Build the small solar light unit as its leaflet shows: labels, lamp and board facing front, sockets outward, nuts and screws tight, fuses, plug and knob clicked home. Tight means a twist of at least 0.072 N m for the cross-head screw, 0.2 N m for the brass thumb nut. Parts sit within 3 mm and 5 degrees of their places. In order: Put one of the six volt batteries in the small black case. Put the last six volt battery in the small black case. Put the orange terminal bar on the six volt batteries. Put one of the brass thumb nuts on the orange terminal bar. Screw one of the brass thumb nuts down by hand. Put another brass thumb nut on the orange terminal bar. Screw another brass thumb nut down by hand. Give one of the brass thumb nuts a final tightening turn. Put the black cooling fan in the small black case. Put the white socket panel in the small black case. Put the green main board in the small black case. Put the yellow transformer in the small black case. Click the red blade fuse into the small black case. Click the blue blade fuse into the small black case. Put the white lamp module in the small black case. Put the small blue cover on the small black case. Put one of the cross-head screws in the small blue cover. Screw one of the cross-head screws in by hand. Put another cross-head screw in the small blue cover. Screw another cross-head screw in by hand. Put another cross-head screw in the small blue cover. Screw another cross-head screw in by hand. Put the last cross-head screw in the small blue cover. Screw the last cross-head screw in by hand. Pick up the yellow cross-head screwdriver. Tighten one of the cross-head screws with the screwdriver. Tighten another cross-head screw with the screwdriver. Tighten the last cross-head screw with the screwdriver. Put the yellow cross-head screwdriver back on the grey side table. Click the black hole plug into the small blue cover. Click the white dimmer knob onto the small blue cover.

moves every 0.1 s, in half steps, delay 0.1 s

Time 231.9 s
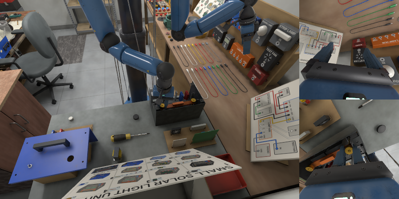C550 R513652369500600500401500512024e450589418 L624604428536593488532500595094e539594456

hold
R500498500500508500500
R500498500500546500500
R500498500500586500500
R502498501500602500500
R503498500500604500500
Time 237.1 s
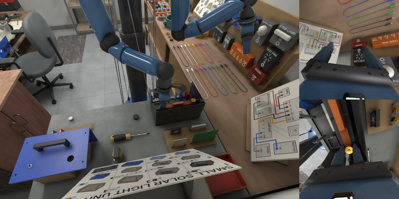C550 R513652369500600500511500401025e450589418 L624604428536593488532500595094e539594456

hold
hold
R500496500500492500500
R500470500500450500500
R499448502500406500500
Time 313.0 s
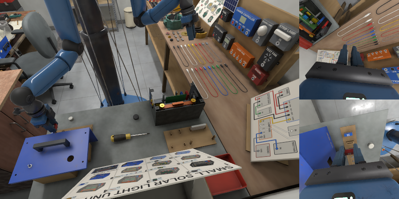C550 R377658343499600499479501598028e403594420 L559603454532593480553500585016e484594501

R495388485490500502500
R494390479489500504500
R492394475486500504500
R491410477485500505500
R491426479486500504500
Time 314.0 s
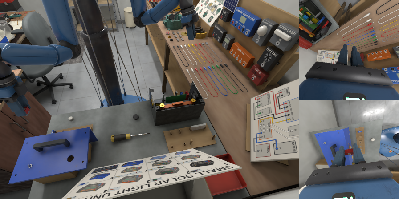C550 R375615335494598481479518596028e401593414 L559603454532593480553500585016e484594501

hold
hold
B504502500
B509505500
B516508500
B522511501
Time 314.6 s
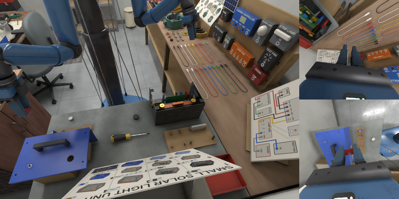C550 R377615335494598481479518596028e403593414 L561603454532592480553500585016e486594501

B527514501
B531517500
B534518500
B536519500
B537519500
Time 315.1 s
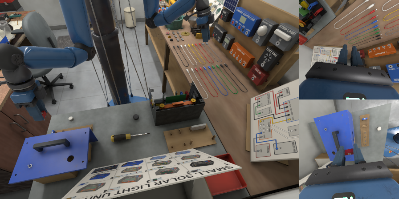C550 R396615330493598481478518596028e420593409 L580604449532593480553500585016e503594496

B536519500
B534518500
B533517500
B529515500
B524513500
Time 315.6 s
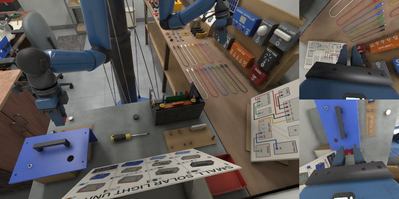C550 R418615324493598481478517596028e442593404 L601604443532593480553500585016e524594491

B518510500
B512506500
B506503500
hold
hold
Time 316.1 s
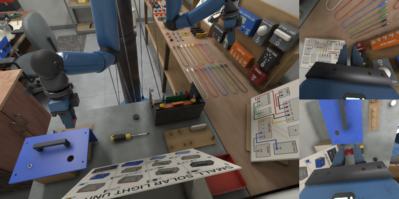C550 R426615322493598481478517596028e451593401 L610604441532593480553500585016e534594488

hold
hold
hold
hold
hold
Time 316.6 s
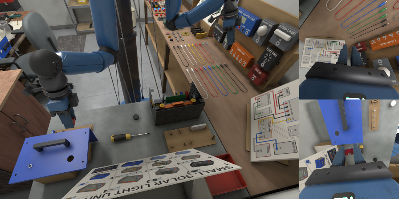C550 R425615322493598481478518596028e451593401 L609604441532593480553500585016e534594488

hold
R507490504
R522484508
R553490521503500500500
R581500532504500498500
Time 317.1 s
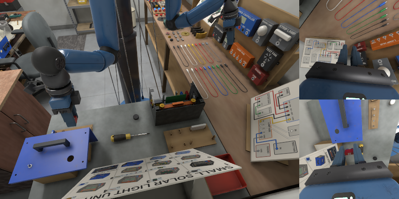C550 R429613323493598481479517596028e452593402 L609603441532593480553500585016e534594488

R597510538504500498500
R603518543504500498500
R602522547505500497500
R600526549
R599528550504500495500
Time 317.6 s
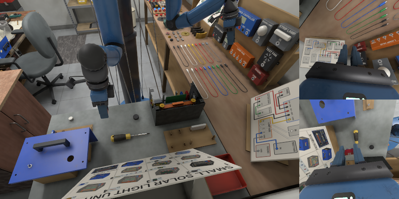C550 R456617335494599485479514597028e455594414 L609604441532593480553500585016e534594488

R599528550505500497500
R598528552505500497500
R598528555505500497500
R597526556504500495500
R595526558504500495500
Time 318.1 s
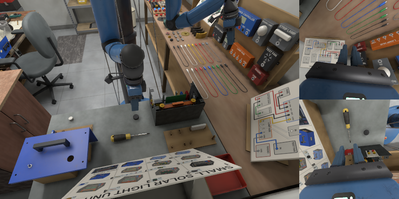C550 R484625349495599489479510597028e450593422 L609603441532593480553500585016e534594488

R594528562505500497500
R593528563505502497500
R592528565507502495500
R592528565507500495500
R592526568505500497500
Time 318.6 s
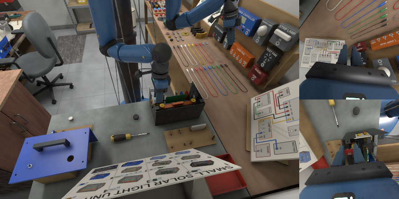C550 R507631365497600492480507598028e448594418 L609603441532593480553500585016e534594488

R591526569505500497500
R587526571505500497500
R587526574507500498500
R586526575507500498500
R582528573505500497500
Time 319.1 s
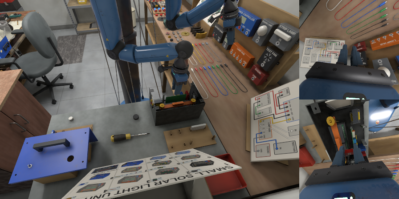C550 R534640386498600497480503598028e458594412 L609603441532593480553500585016e534594488

R574534568505500497500
R563538559505500497500
R545544543
R529546527
R515538513
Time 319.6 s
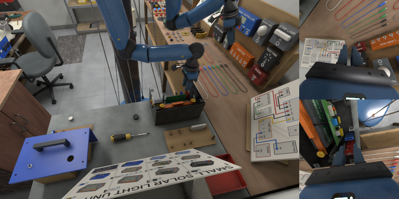C550 R550651402499600499480500598028e470593411 L609604441532593480553500585016e534594488

R506526505
R502514501
hold
hold
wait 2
R501506498
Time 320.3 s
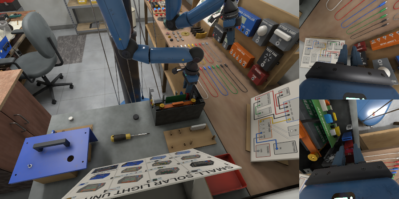C550 R551656403500600500480500598028e472592411 L609603441532593480553500585016e534594488

R504512495
R503514497
R501514498
R500514500
R500518500
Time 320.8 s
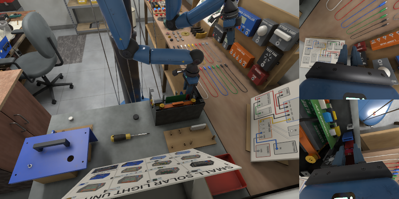C550 R552658403500600500480500598028e473592411 L609603441532593480553500585016e534594488

R499520502
R499522502
R500520500502502501500
hold
hold
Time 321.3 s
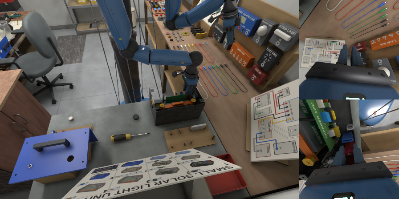C550 R552661403500600500480500598028e473592411 L609603441532593480553500585016e534594488

R498506499
R498500499
R500498500
R500496500
hold
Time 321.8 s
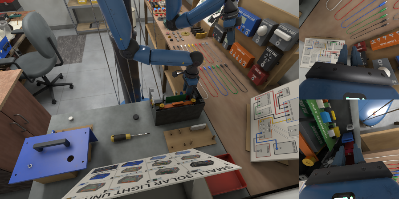C550 R552661403500600500480500598028e473592411 L609604441532593480553500585016e534594488

hold
R500498500
R500500500500500500510
R500500500500500500509
hold
hold
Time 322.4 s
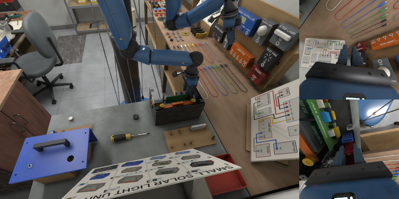C550 R552661403500600500480500598030e473592411 L609603441532593480553500585016e534594488

R498496499
R498482499
R497466497
R492452494
R486442486500500500507
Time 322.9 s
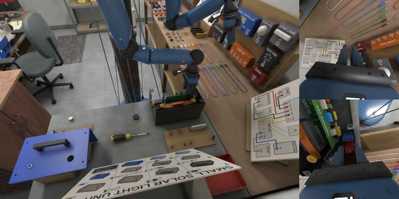C550 R552657402500600500481500598037e472592411 L609604441532593480553500585016e534594488

R475434468
R461432451
R442444432
R430460419
R419478416
